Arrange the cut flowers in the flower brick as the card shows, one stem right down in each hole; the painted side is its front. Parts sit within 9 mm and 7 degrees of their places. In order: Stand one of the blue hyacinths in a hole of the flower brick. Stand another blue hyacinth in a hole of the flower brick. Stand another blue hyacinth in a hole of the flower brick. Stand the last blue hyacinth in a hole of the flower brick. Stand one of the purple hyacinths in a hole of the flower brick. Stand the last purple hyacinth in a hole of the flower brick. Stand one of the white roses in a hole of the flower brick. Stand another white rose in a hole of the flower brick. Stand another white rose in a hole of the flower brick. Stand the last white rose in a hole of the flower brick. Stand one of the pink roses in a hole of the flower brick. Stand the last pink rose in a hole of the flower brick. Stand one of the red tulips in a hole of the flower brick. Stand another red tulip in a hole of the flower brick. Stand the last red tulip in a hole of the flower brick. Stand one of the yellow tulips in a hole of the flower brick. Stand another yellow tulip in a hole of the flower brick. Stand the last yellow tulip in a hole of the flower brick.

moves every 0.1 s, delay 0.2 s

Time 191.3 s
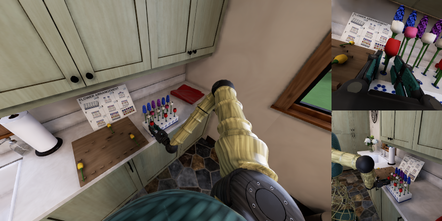C540 R473674397436500577577500564032e580581384

R501500497
R505500492
R512500483499500499500
R519500473496500496500
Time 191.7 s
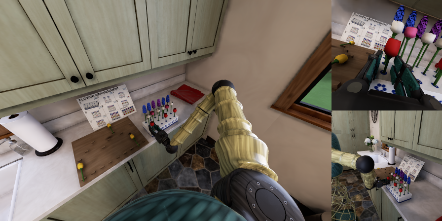C540 R475674395436501577577500564032e581581384

R518500470492500493503
R510500474489500491500e510482496
R499501481487500489500e501476499
R491501487486500488500e493475500
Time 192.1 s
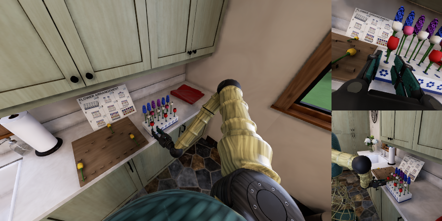C540 R480674384437514576577500564035e586577382

R487501491486500488505e488471502
R485500493486500489500e481468503
R483500495486500489500e477469502
R481501496486500488500e472467502
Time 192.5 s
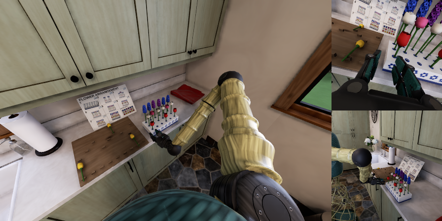C540 R476675380441540570577500564040e582565382

R480501497485500488500
R479501497485500488500
R479501497486500488500
R479501498486500488500
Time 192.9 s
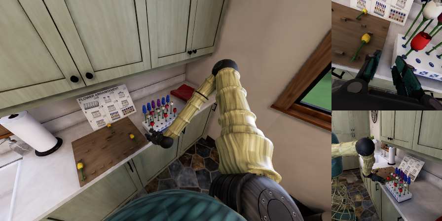C540 R468676378450564559577501564040e569550383

R479501499486501488500
R479500498486501487500
R479501498485500487500e437453482
R479501498485500488500e436457478
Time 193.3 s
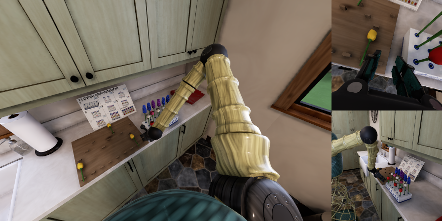C540 R459676377464582544577500564040e547533380

R480500499487500489500e440465477
R483500499488500490500e443471476
R484500499489500491500e443474474
R486500499491500492500e450481475
